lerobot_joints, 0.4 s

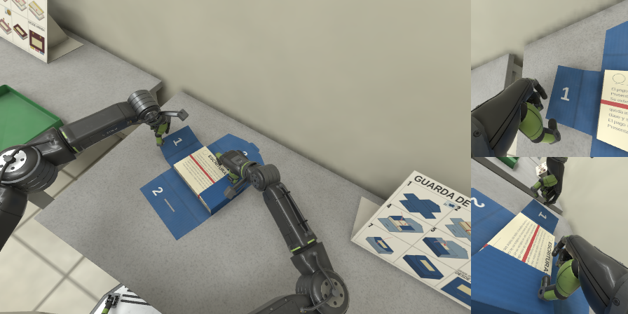R joints 81 63 -79 96 97 -45 -15, 552 -244 36, 15 14 -98, 71 67 21, 28, tips 17 17 106, 16 76 107, 6 44 74, -10 40 66, -22 39 60. L joints 96 -1 -89 43 -102 78 -132, 631 -14 56, -25 -3 -97, -97 -3 25, 28, tips 16 -18 106, 16 -77 107, 6 -44 74, -10 -40 66, -21 -39 60. Torso joints 313. Base. Camera 144 -224 751, 55 -6 -83, 11 -98 14
{"right_j1.pos": 81.3, "right_j2.pos": 62.9, "right_j3.pos": -79.4, "right_j4.pos": 95.9, "right_j5.pos": 97.4, "right_j6.pos": -45.3, "right_j7.pos": -15.2, "right_grip.pos": 29, "right_thumb_x.pos": 16.6, "right_thumb_y.pos": 17.2, "right_thumb_z.pos": 106.4, "right_index_x.pos": 16.1, "right_index_y.pos": 76.4, "right_index_z.pos": 107.4, "right_middle_x.pos": 6.2, "right_middle_y.pos": 43.6, "right_middle_z.pos": 74.2, "right_ring_x.pos": -9.8, "right_ring_y.pos": 40.1, "right_ring_z.pos": 66.2, "right_little_x.pos": -21.7, "right_little_y.pos": 39.4, "right_little_z.pos": 59.7, "left_j1.pos": 95.9, "left_j2.pos": -1.1, "left_j3.pos": -89.0, "left_j4.pos": 42.8, "left_j5.pos": -102.1, "left_j6.pos": 78.5, "left_j7.pos": -132.5, "left_grip.pos": 29, "left_thumb_x.pos": 16.0, "left_thumb_y.pos": -17.6, "left_thumb_z.pos": 106.3, "left_index_x.pos": 16.2, "left_index_y.pos": -76.8, "left_index_z.pos": 107.5, "left_middle_x.pos": 6.2, "left_middle_y.pos": -43.6, "left_middle_z.pos": 74.0, "left_ring_x.pos": -9.6, "left_ring_y.pos": -40.4, "left_ring_z.pos": 65.9, "left_little_x.pos": -21.5, "left_little_y.pos": -39.4, "left_little_z.pos": 59.8, "t1.pos": 313.4, "forward.pos": 0.0, "left.pos": 0.0, "turn_left.pos": 0.0}

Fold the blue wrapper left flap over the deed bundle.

{"right_j1.pos": 79.4, "right_j2.pos": 63.3, "right_j3.pos": -79.3, "right_j4.pos": 95.6, "right_j5.pos": 98.9, "right_j6.pos": -43.1, "right_j7.pos": -17.8, "right_grip.pos": 28, "right_thumb_x.pos": 14.3, "right_thumb_y.pos": 17.7, "right_thumb_z.pos": 105.7, "right_index_x.pos": 16.0, "right_index_y.pos": 76.4, "right_index_z.pos": 107.5, "right_middle_x.pos": 6.3, "right_middle_y.pos": 43.6, "right_middle_z.pos": 74.3, "right_ring_x.pos": -10.4, "right_ring_y.pos": 40.2, "right_ring_z.pos": 66.4, "right_little_x.pos": -21.5, "right_little_y.pos": 39.4, "right_little_z.pos": 59.8, "left_j1.pos": 94.2, "left_j2.pos": -3.9, "left_j3.pos": -89.9, "left_j4.pos": 40.9, "left_j5.pos": -102.0, "left_j6.pos": 79.2, "left_j7.pos": -131.4, "left_grip.pos": 29, "left_thumb_x.pos": 15.9, "left_thumb_y.pos": -17.2, "left_thumb_z.pos": 106.1, "left_index_x.pos": 15.8, "left_index_y.pos": -77.4, "left_index_z.pos": 107.6, "left_middle_x.pos": 6.2, "left_middle_y.pos": -43.6, "left_middle_z.pos": 74.1, "left_ring_x.pos": -9.6, "left_ring_y.pos": -40.4, "left_ring_z.pos": 65.9, "left_little_x.pos": -21.3, "left_little_y.pos": -39.4, "left_little_z.pos": 59.9, "t1.pos": 313.1, "forward.pos": 0.0, "left.pos": 0.0, "turn_left.pos": 0.0}
